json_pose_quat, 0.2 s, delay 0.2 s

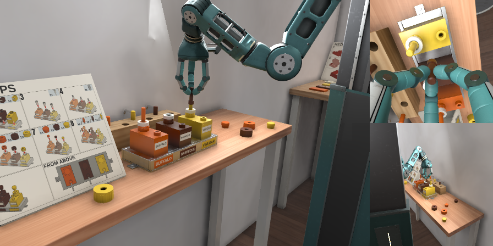R 337 -290 184, -1 0 -100, 45 89 -1, 6, tips 0 -11 151, 11 6 151, -9 5 151. Base. Camera 854 586 397, -47 -83 -30, -87 48 4
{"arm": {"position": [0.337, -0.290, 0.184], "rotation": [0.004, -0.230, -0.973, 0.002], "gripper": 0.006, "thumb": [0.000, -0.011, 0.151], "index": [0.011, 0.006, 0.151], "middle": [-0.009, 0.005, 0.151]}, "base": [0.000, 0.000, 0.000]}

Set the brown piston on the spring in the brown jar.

{"arm": {"position": [0.409, -0.289, 0.175], "rotation": [0.000, -0.221, -0.975, 0.001], "gripper": 0.000, "thumb": [0.000, 0.001, 0.145], "index": [-0.005, -0.003, 0.142], "middle": [0.007, -0.004, 0.141]}}
